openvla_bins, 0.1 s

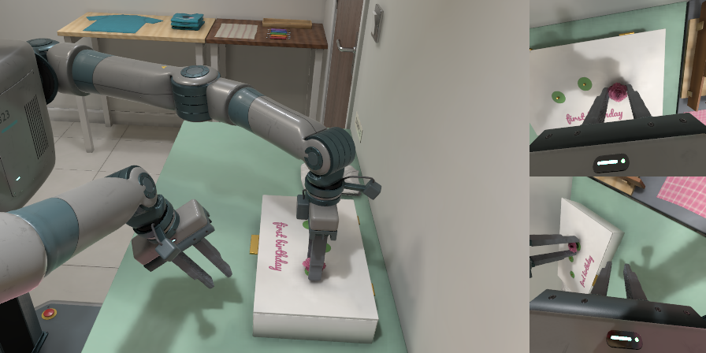R -89 182 850, 45 60 66, -84 54 7, 29. L 98 175 911, -3 84 54, -4 54 -84, 42. Base. Camera 723, 4 -84 -54

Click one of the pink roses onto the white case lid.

128 128 128 128 128 128 57 127 128 129 128 128 128 79 128 128 128
